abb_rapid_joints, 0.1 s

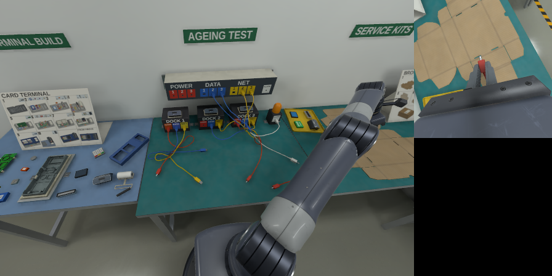R joints 51 67 20 -27 71 52, 454 -638 160, -11 -56 -82, -99 17 1, 13. Torso joints 429. Base. Head -6 47. Camera 20 143 654, 68 -7 -73, -10 -99 0
MoveAbsJ [50.9,66.8,19.7,-27.2,71.5,52.4], vmax, fine, tool0;
g_MoveTo 13.4;
Set_torso [428.9];
Set_base [0.0,0.0,0.0];
Set_head [-6.0,47.0];

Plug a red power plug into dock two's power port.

MoveAbsJ [50.4,61.0,29.1,-25.8,68.1,51.4], vmax, fine, tool0;
g_MoveTo 0.4;
Set_base [0.1,0.0,0.0];
